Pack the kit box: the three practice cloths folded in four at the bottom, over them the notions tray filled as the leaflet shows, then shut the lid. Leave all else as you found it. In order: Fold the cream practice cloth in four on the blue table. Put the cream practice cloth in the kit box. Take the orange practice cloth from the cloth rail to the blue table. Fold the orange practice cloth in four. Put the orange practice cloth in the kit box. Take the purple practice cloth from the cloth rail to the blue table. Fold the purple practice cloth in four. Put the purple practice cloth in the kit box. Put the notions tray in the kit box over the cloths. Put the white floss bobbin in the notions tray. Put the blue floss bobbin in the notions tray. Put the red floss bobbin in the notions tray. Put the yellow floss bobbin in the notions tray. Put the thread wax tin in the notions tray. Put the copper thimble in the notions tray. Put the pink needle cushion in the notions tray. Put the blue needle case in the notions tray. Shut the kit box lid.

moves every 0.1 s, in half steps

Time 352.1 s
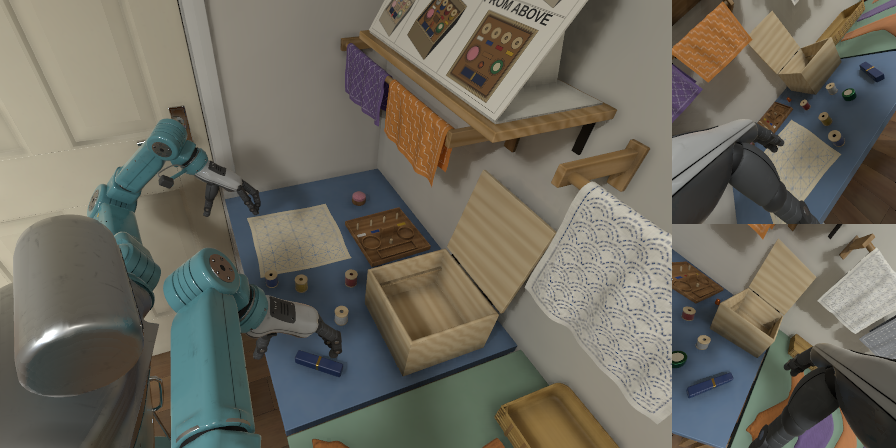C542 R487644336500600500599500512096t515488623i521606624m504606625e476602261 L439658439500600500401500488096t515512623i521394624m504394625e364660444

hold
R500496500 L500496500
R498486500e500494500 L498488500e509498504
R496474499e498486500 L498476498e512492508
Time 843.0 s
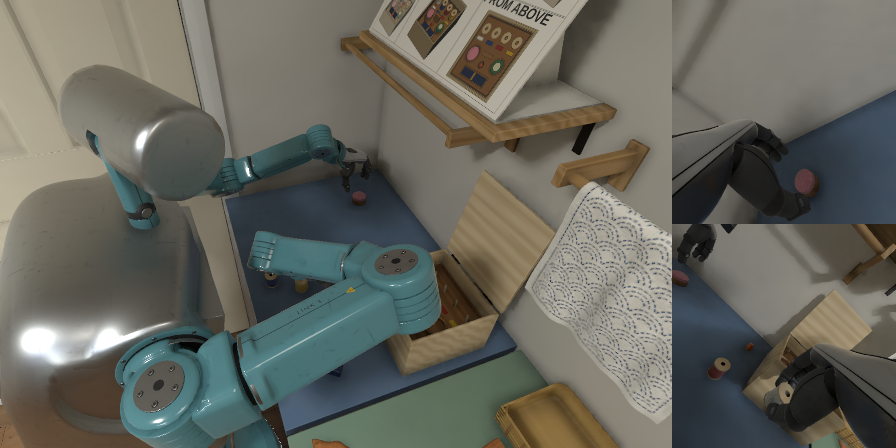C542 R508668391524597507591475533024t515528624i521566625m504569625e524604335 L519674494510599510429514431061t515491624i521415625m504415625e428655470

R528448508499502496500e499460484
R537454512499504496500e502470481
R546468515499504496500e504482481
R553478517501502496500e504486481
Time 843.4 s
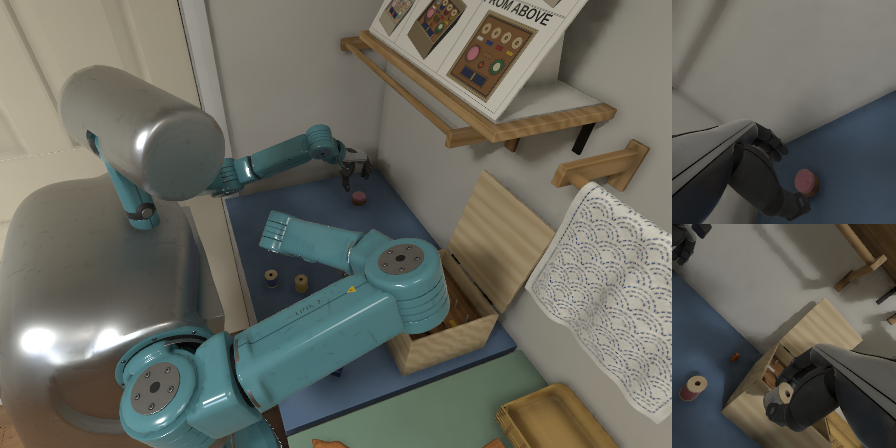C542 R516660394527596505591473531024t515528624i521566625m504569625e525597331 L519674494510599510429514431061t515491624i521415625m504415625e428655470

R557486517501502496500
R557490518501502496500
R559492518501502496500
R557494518503502495500
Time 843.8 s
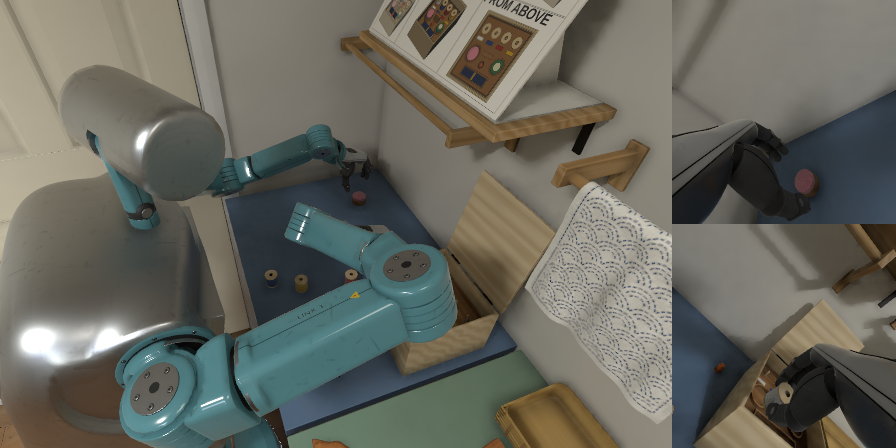C542 R529658397530595505591470529024t515528624i521566625m504569625e526596328 L519674494510599510429514431061t515491624i521415625m504415625e428655470

R557498518503502495500
R558502520501502496500e502502498
R558504520501504496500e500500500
R558506520
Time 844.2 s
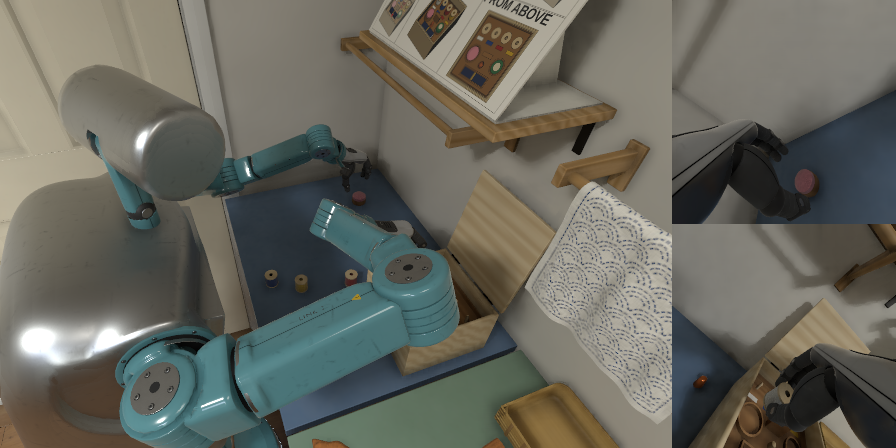C542 R541658402533594506590467527024t515528624i521566625m504569625e527597327 L519674494510599510429514431061t515491624i521415625m504415625e428655470

R556510521502502498500
R556514521501502496500 L500502498
R554516521503502495500
R553520519503502495500e499516513
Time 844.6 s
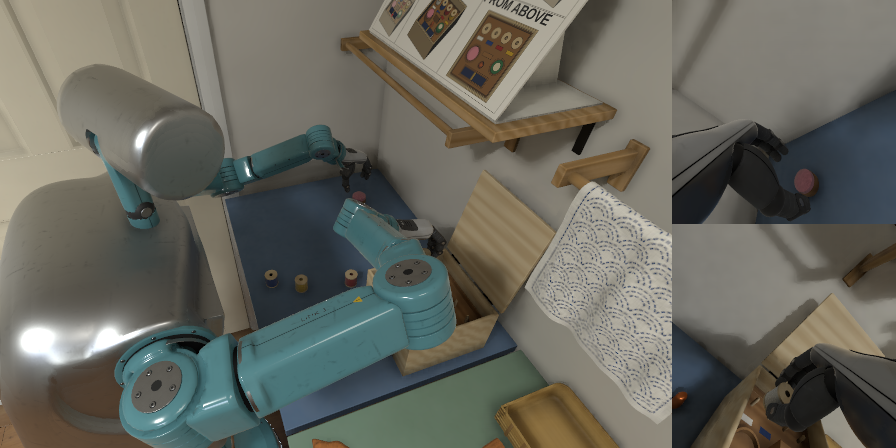C542 R553661406535594506590465525024t515528624i521566625m504569625e527601328 L519674494510599510429514431061t515491624i521415625m504415625e428655469

R548530516
R540538516
R527538511
R516528507
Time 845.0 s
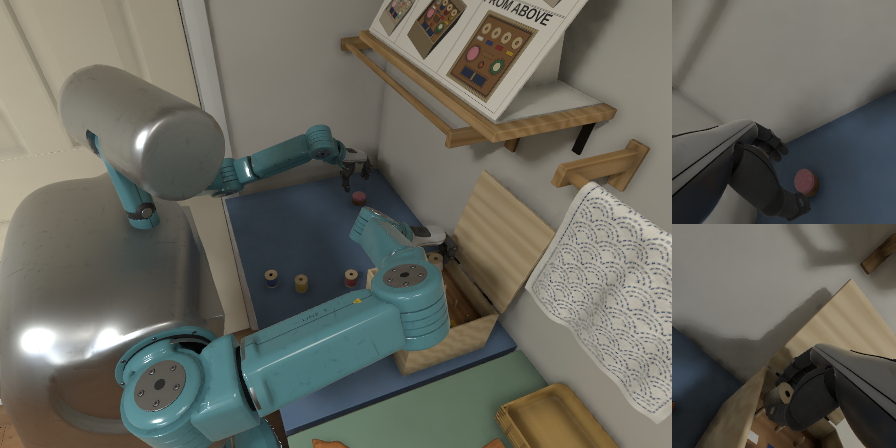C542 R560668409536593506590464525024t515528624i521566625m504569625e527606331 L519674494510599510429514431061t515491624i521415625m504415625e428655470

R507514503
hold
hold
hold
R500502500
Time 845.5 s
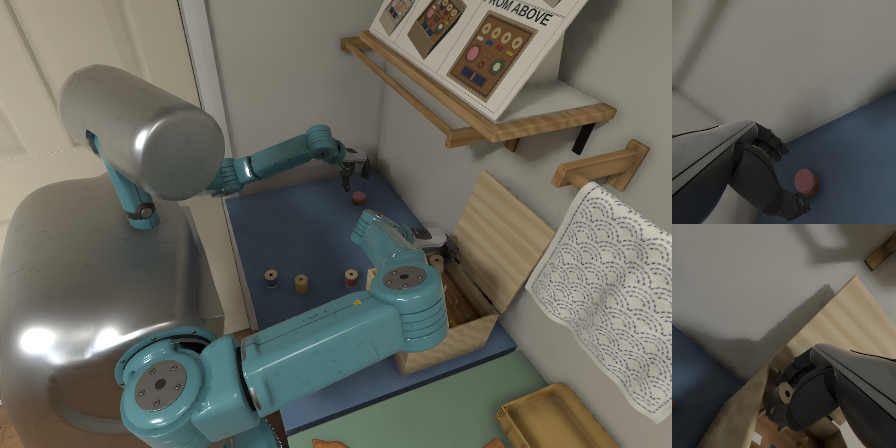C542 R561670409536593506590464525024t515528624i521566625m504569625e527607331 L519674494510599510429514431061t515491624i521415625m504415625e428655470

R500506500
R500510500t500513497m501494498
R500512500
R500510500
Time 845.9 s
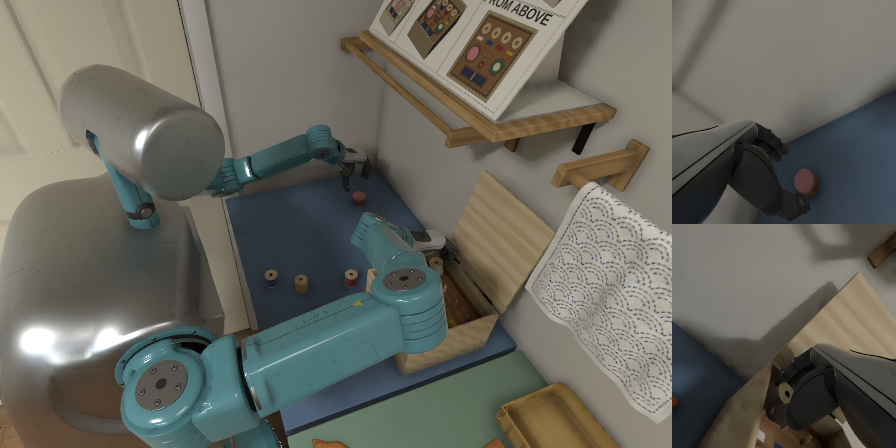C542 R561672409536593506590464525024t515528624i521566625m505569625e527609331 L519674494510599510429514431061t515491624i521415625m504415625e428655470

R500510500
R500510500
R500512500t501514496i499494499
hold
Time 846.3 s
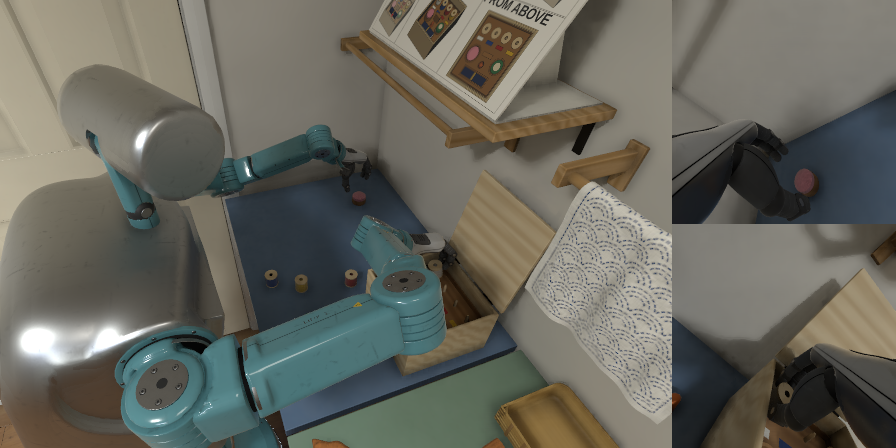C542 R561674409536593506590464525024t515528624i521566625m505569625e527610331 L519674494510599510429514431061t515491624i521415625m504415625e428655470

R500504500
hold
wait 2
Rt500507498i500496499m500497499
Rt499500500i500499500m500499500
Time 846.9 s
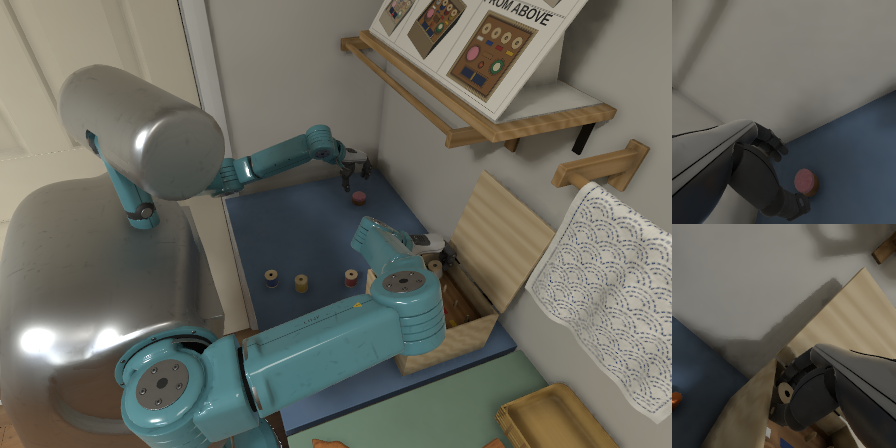C542 R561674409536593506590464525025t515528624i521566625m505569625e527610332 L519674494510599510429514431061t515491624i521415625m504415625e428655470

Rt500499500i500501500m500501500
Rt500499500i500502500m500502500
Rt500499500i500503500m500503500
hold
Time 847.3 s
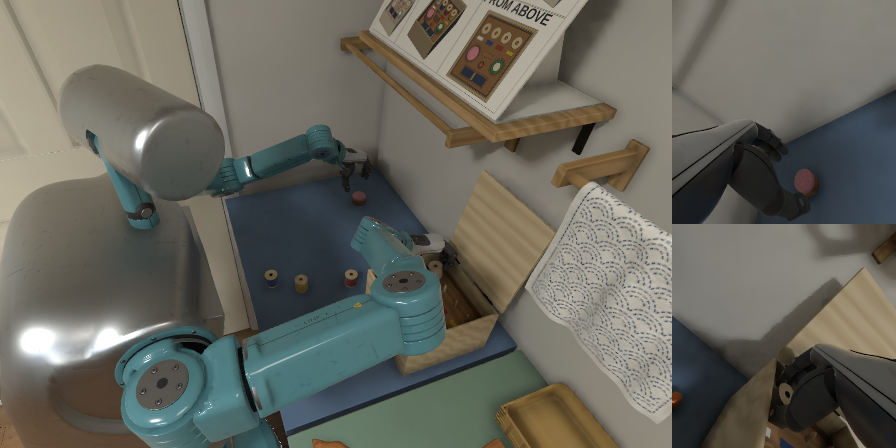C542 R561674409536593506590464525029t515526624i521569625m505571625e527610332 L519674494510599510429514431061t515491624i521415625m504415625e428655470

Rm500501500
Rt500498500i500501500m500499500
Rt500496500i500502500m499500500
R498500500i500502500
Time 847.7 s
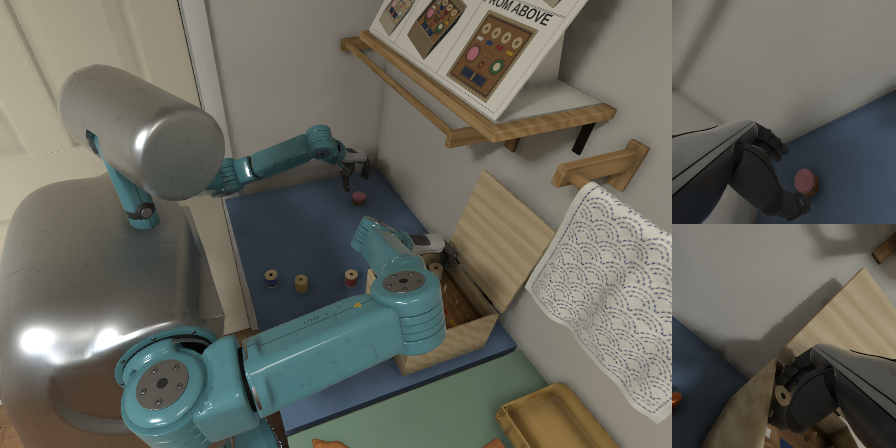C542 R561674409536593506590464525032t515524624i521571625m504572625e527610332 L519674494510599510429514431061t515491624i521415625m504415625e428655470

Rm500501500
hold
hold
R498498500
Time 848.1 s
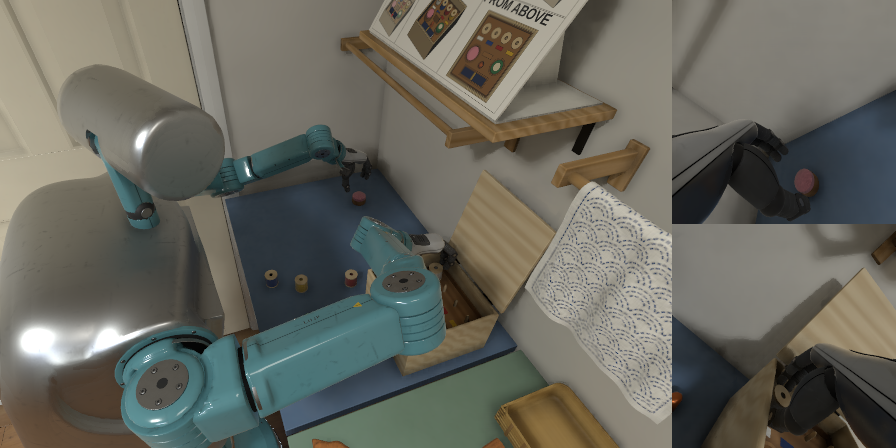C542 R561674409536593506590464525036t515522624i521572625m504573625e527610332 L519674494510599510429514431061t515491624i521415625m504415625e428655470

R498496500
R498492500
R500486498i500501500
R498478498
